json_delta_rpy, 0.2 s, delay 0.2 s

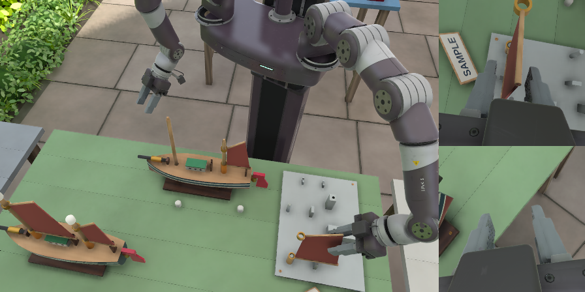R 359 -277 173, 59 -18 -79, -29 -96 0, 47. L 447 473 184, 27 -59 -76, -91 -42 0, 37. Base. Camera 897 430 1028, -50 -36 -79, -58 81 0

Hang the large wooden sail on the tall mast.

{"left": {"position": {"x": 0.4, "y": -0.6, "z": -0.3}}}
